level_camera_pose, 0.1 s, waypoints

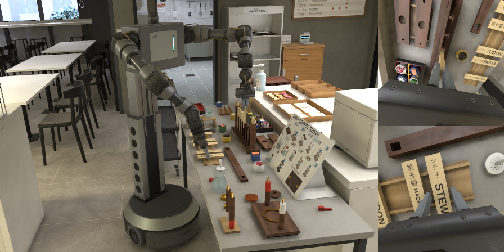R 76 826 1770, 33 94 4, 14 0 -99, 48. L 319 637 2017, 0 100 1, -99 0 -12, 8. Base. Camera 855, -1 35 94, 100 3 0
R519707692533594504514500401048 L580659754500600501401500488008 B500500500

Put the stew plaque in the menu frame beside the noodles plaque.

R519708692534594505514500401001 L580671754500600500401500487000
